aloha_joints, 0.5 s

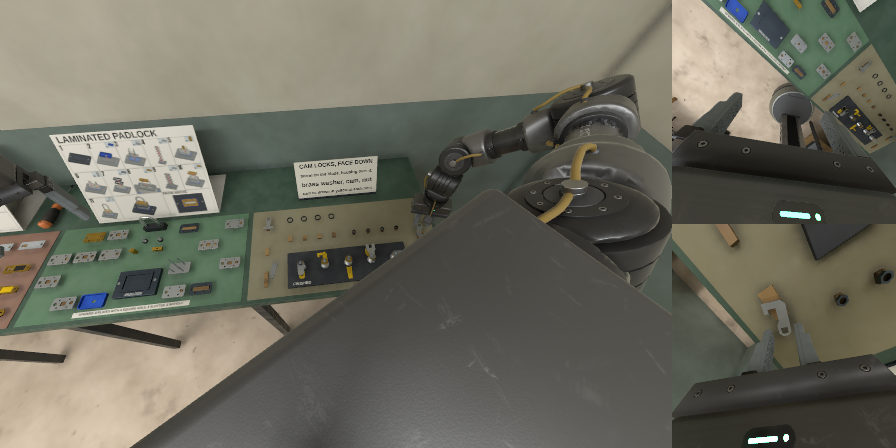R joints 60 78 -107 101 -45 -14 156, 304 -546 35, 0 0 -100, 74 68 0, 29. L joints 124 25 -121 96 -72 29 158, 549 228 406, 0 0 -100, 0 -100 0, 110. Torso joints 916. Head -36 58. Camera 106 -41 745, 43 -31 -85, -58 -81 0
[2.160, 0.431, -2.109, 1.677, -1.249, 0.499, 2.753, 1.00, 1.043, 1.360, -1.870, 1.764, -0.780, -0.244, 2.718, 0.26, 0.916, -0.624, 1.007]

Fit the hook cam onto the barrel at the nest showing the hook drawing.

[2.160, 0.432, -2.109, 1.677, -1.248, 0.499, 2.752, 1.00, 1.011, 1.332, -1.876, 1.727, -0.739, -0.241, 2.708, 0.26, 0.916, -0.622, 1.007]
